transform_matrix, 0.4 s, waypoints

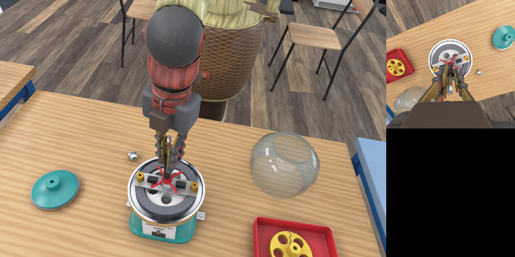R 714 35 951, 1 0 -100, -19 -98 0, 14. Base. Camera 1051 135 1422, -68 -11 -73, -26 96 9
matrix: 0.981 -0.194 0.008 0.714 -0.194 -0.981 -0.001 0.035 0.009 0.000 -1.000 0.951; gripper: 0.014
base: 0.000 0.000 0.000

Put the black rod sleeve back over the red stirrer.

matrix: 0.979 -0.202 0.010 0.714 -0.202 -0.979 -0.002 0.035 0.010 0.000 -1.000 0.951; gripper: 0.036
base: 0.000 -0.001 0.000
